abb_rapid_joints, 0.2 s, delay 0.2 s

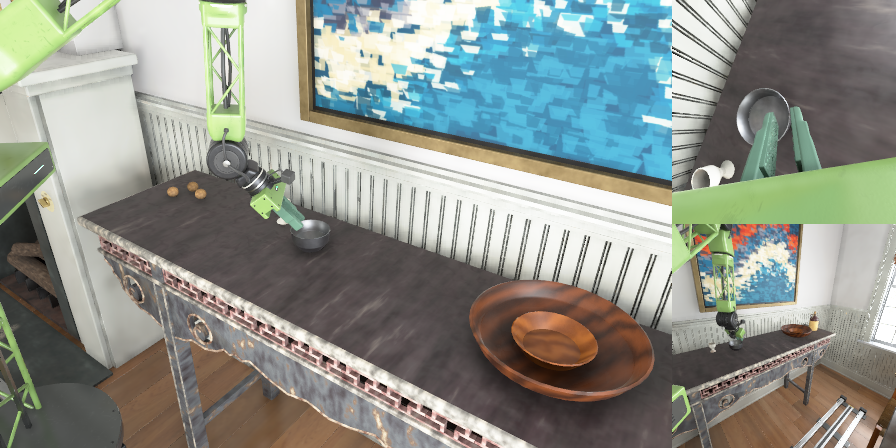R joints -3 53 132 0 -44 13, 800 38 90, 63 3 -77, -12 -98 -14, 18. Torso joints 816. Base. Camera 811 -1042 688, 6 87 -48, 100 -7 -1
MoveAbsJ [-2.9,52.5,131.7,-0.2,-43.5,12.8], vmax, fine, tool0;
g_MoveTo 18.0;
Set_torso [815.6];
Set_base [0.0,0.0,0.0];

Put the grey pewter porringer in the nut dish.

MoveAbsJ [-2.9,54.6,129.6,-0.2,-43.6,12.8], vmax, fine, tool0;
g_MoveTo 25.0;
Set_base [0.0,0.1,0.0];
